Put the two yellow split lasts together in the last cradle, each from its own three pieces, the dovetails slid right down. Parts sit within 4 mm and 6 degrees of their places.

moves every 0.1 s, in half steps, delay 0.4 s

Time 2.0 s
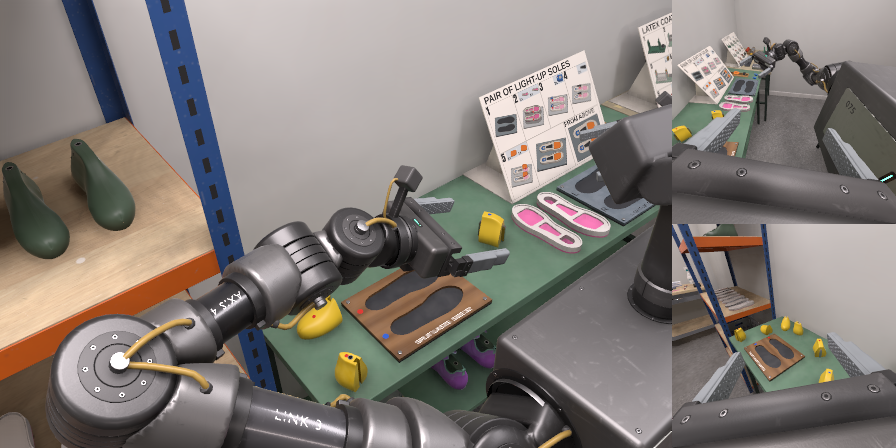C539 R615671499403523505501483599110e708690449 L542637407581533548548509412110e446605324

hold
B501500504
B502500515
B505500530
R496500501 B507500544
L494500499 B509500556
R494500501 B511501565
R496500499 B512501571
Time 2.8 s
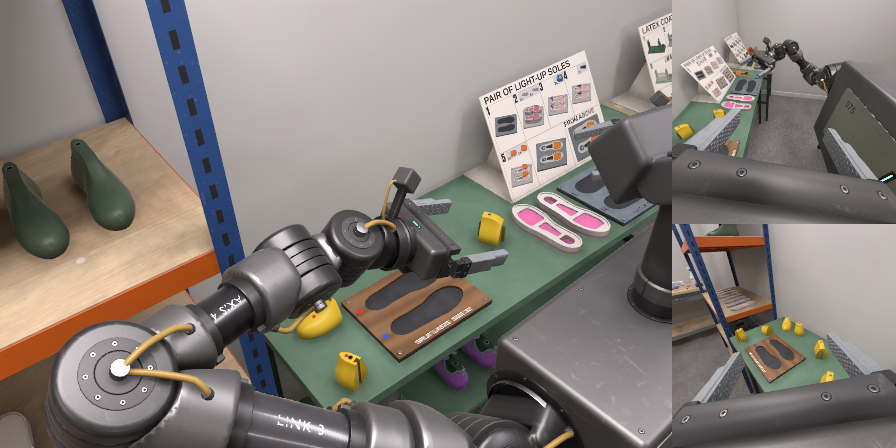C539 R611671500403522502498483599110e706690452 L540637407580533550550509414110e446605322

B512501573
B512501572
B512501569
B511501563
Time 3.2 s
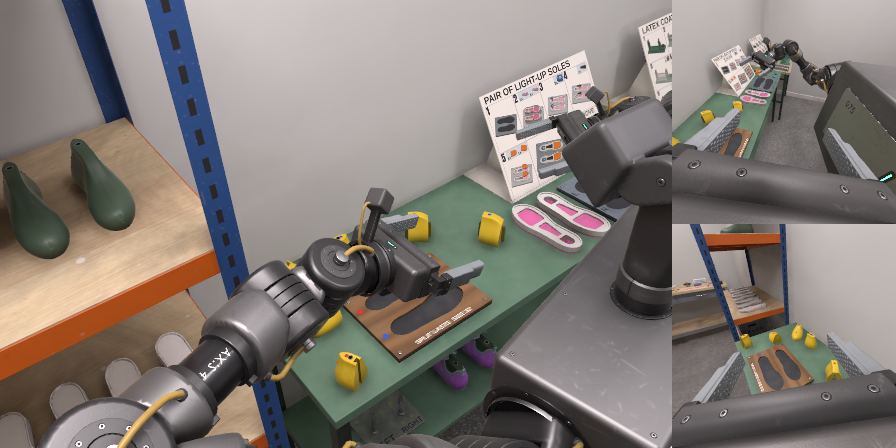C539 R582671504404523485481484597110e687690471 L528637400570533563564509424110e450606302

B509500552
R502498500 B507500539
B504500527
R506498501 B502500512
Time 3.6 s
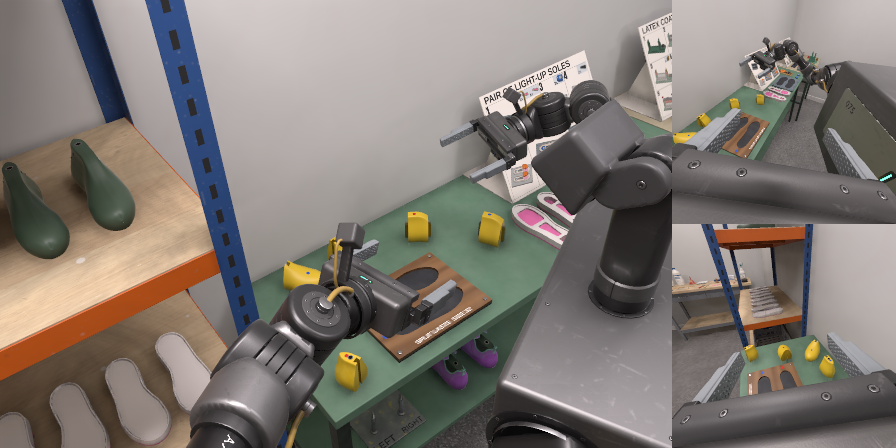C539 R546671503409523465461484591110e655690493 L516637389555533576579509439110e461606277

R506500501 L504500501
hold
hold
hold
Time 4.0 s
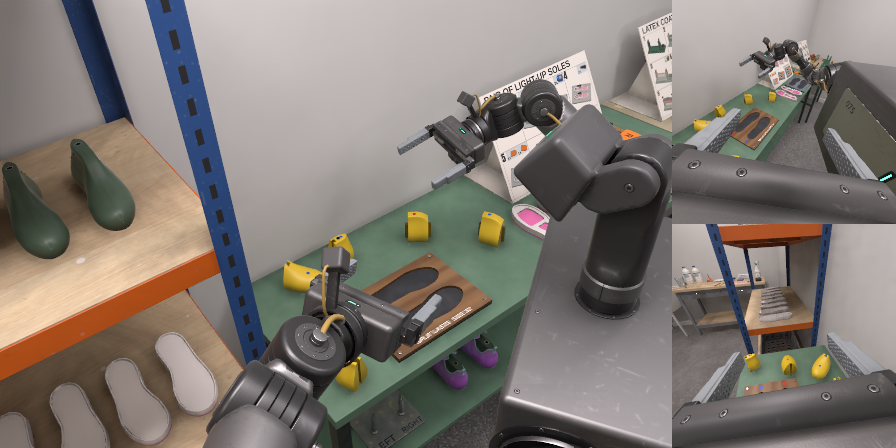C539 R529671499413523455452484586110e635690502 L511637383547533582585508448110e469606263

hold
hold
hold
R507508505500504498471
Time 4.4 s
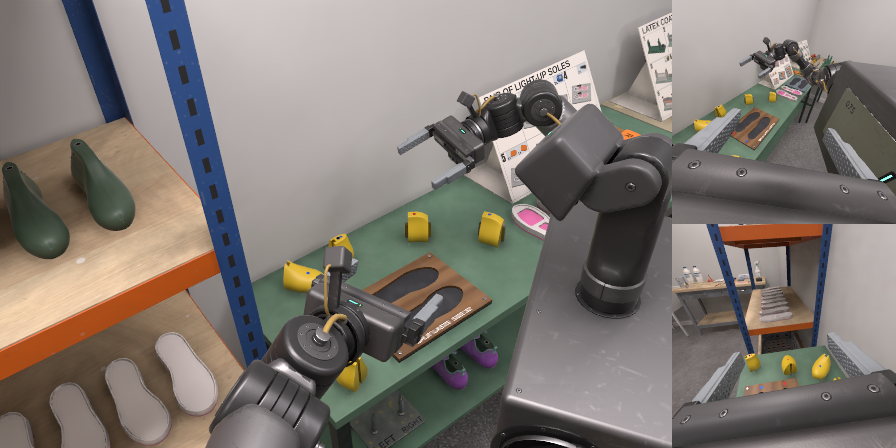C539 R529671499413523456452484586110e635690502 L511637383547533582585509448110e470606263

R516518512501510496500
R529532522501518490500
R542544531502524486500
R552556539502530484500e551510459
R556560543502534482500e560502453
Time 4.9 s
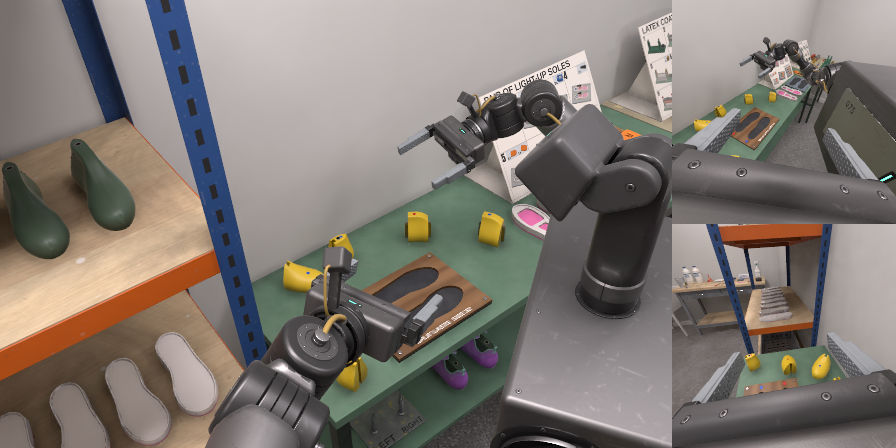C539 R530671499413523456452484586109e635691502 L511637383547533582585509448110e469606263

R558562543499534480500e566492451
R558562543499534480500e558494452
R558562543497534480500e546502455
R558562543498536482500e537510457
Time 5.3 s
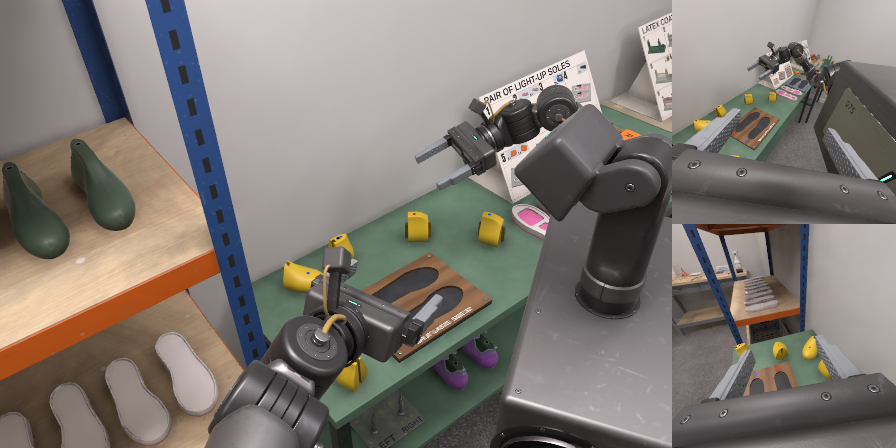C539 R537680505410530470465486593081e641694496 L511637383547533582585509448110e469606263

R559562545496536482500
R560562542496534482500e531500461
R560562542493534481500e531494463
R560560540494534483500
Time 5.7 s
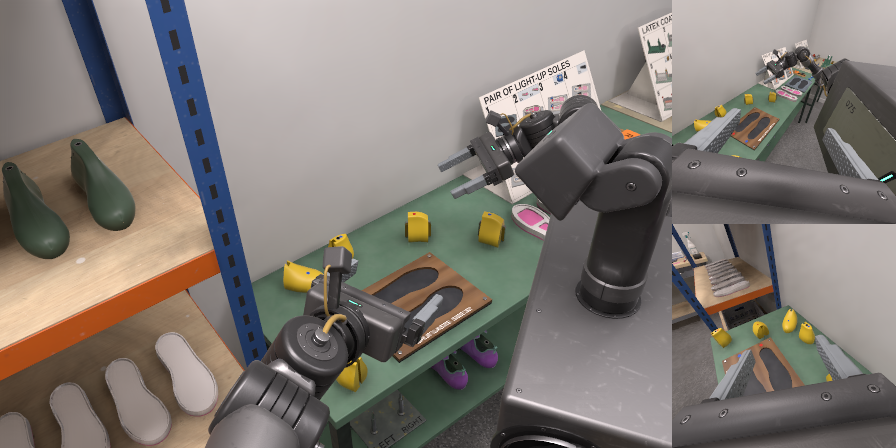C539 R549692514410542491486490598081e653694487 L511637383547533582585509448110e469605263

R562560542492536483500
R562562540490534483500
R562562540490534483500
R562562538490534485500
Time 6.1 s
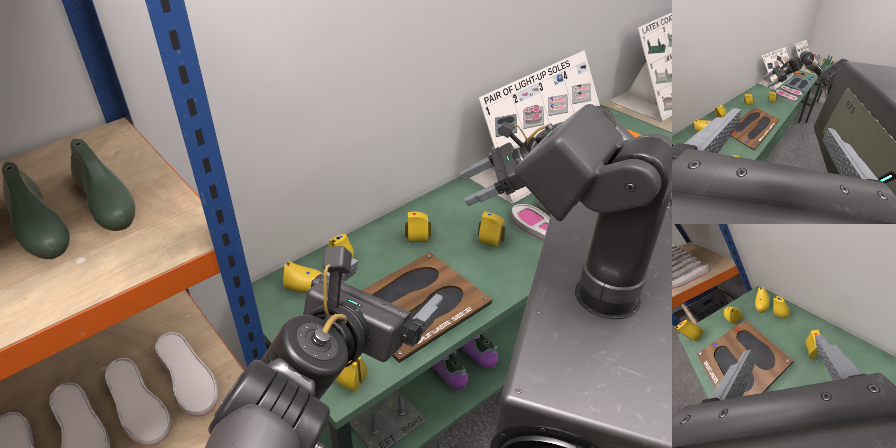C539 R560704522416553510508494599081e659695479 L511637383547533582585509448110e469605263

R553564533490530487500
R542566527492524489500
R524554517495514493500
R511540507
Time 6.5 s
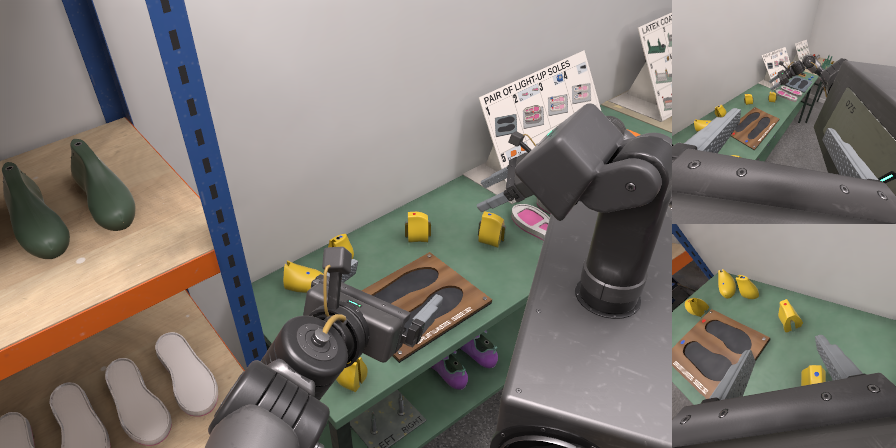C539 R572716530426563525530498595081e663695473 L511637383547533582585509448110e469605263

R504520501
hold
R500500500
hold
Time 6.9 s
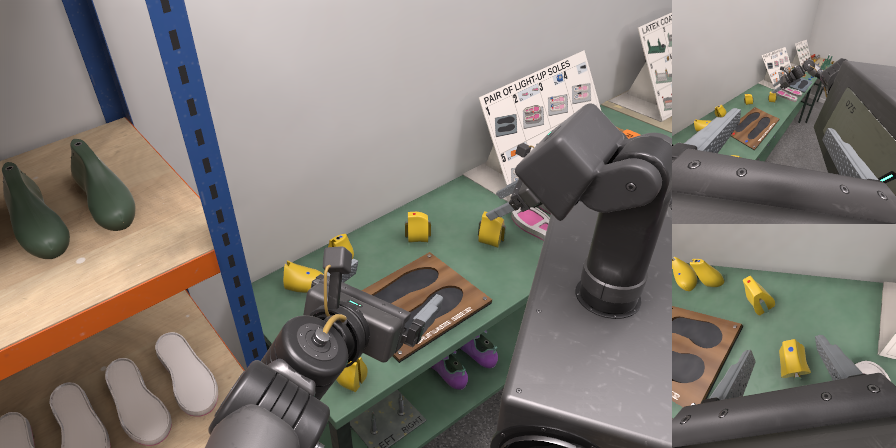C539 R581728536436569533545500589081e663698469 L511637383547533582585509448110e469605263

hold
R496512501500502500500
R494528503
R491554505
R489574508
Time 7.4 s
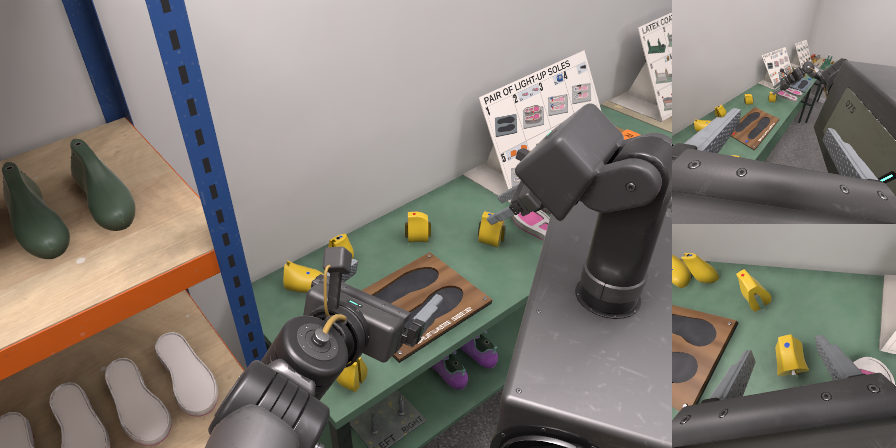C539 R582731536436570533546500589081e663699469 L511637383547533582585509448110e469605263

R487578508
R487568506502502500500
R492546503
R496524501
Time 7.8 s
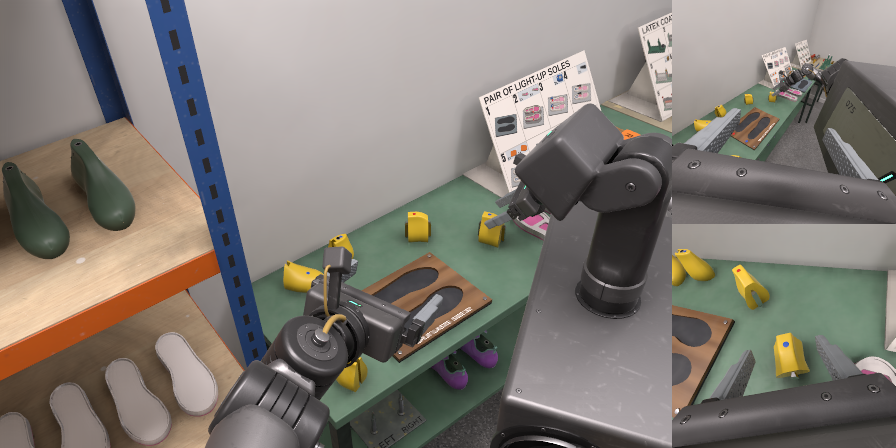C539 R580736537436570533547500588081e661702468 L511637383547533582585509448110e469605263

R500508500
R500502500
hold
R500500500500500500461
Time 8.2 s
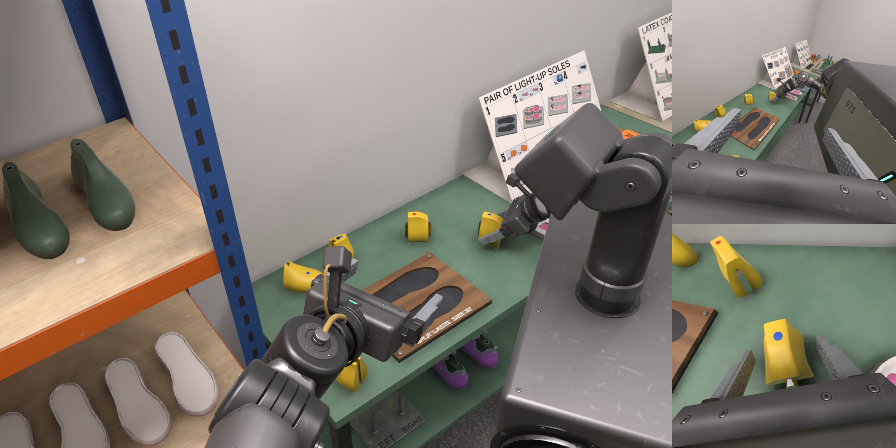C539 R578750538437569534547500588081e657709465 L511637383547533582585509448110e469605263

hold
hold
hold
hold
hold
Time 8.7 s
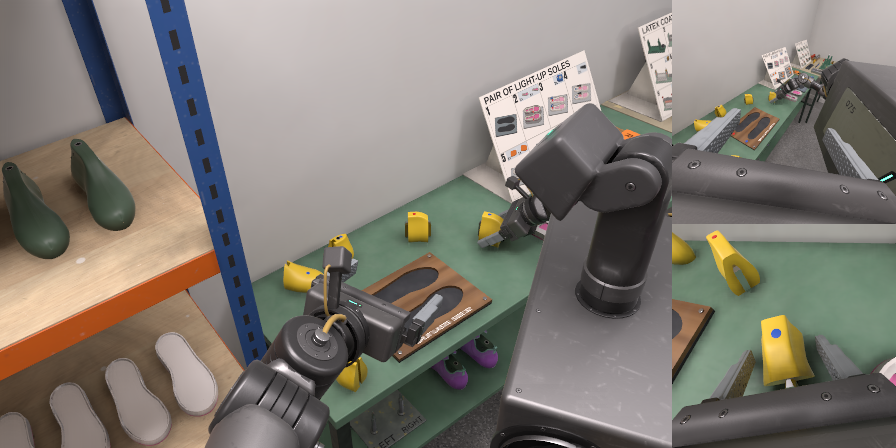C539 R578751538437569534547500588081e657709465 L511637383547533582585509448110e469605263

hold
hold
R500486500
R500470500
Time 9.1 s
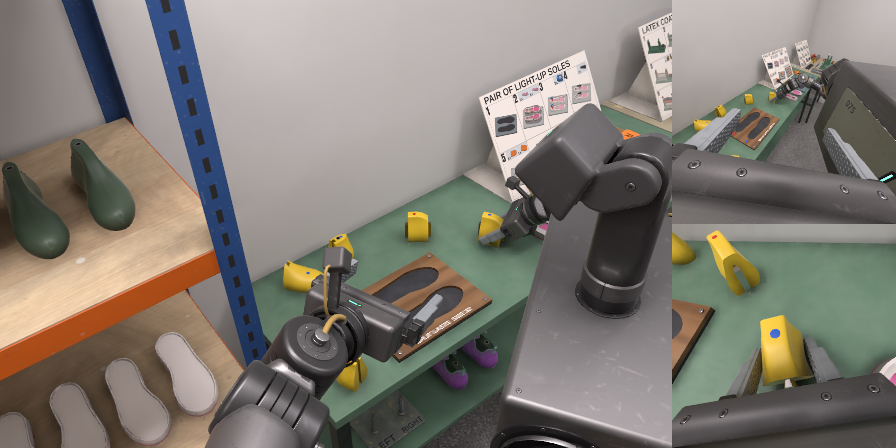C539 R578751538437569534547500588054e657709465 L511637383547533582585509448110e469605263

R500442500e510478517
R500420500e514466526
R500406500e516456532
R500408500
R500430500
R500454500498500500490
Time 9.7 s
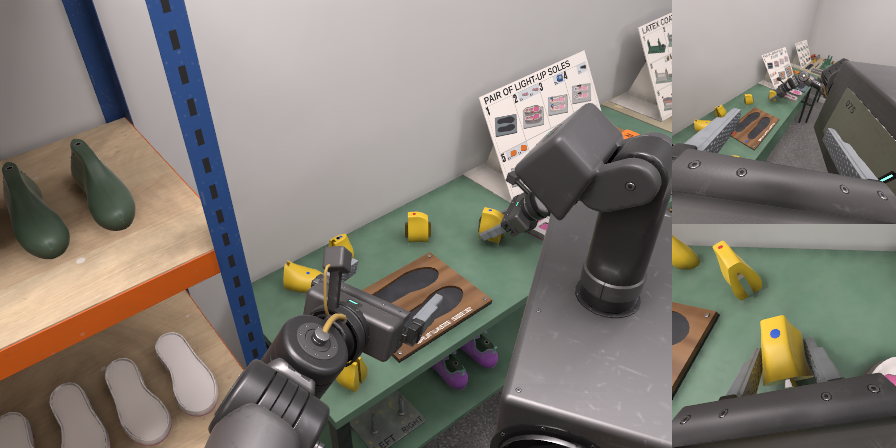C539 R578746538437569534547500588054e658707466 L511637383547533582585509448110e469605263

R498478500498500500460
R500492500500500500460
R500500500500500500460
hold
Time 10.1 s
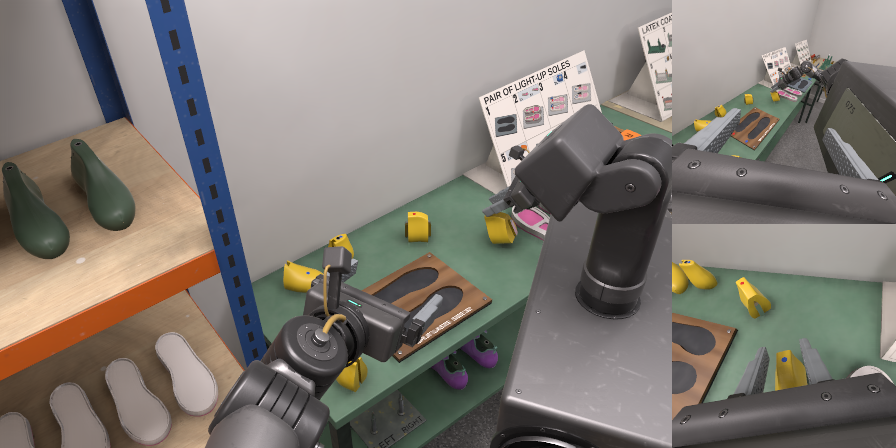C539 R578729538437569535548499588042e661699472 L511637383547533582585509448110e469606263

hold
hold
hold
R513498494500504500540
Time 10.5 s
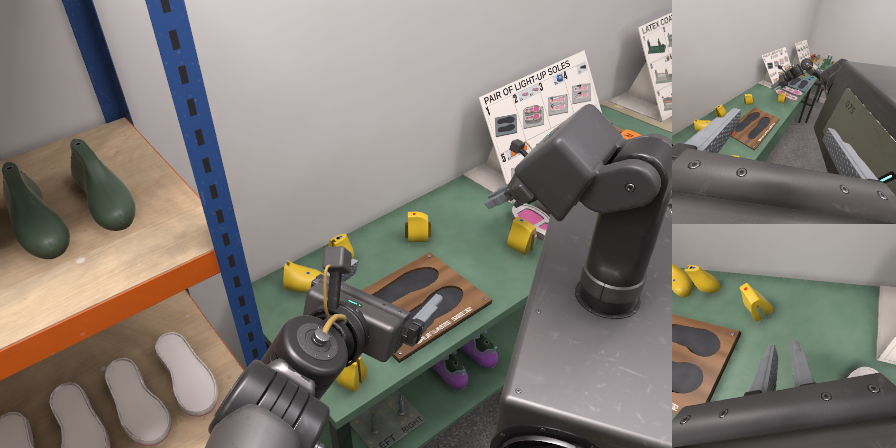C539 R578726538437569534548500588011e661697473 L511637383547533582585509448110e469606263

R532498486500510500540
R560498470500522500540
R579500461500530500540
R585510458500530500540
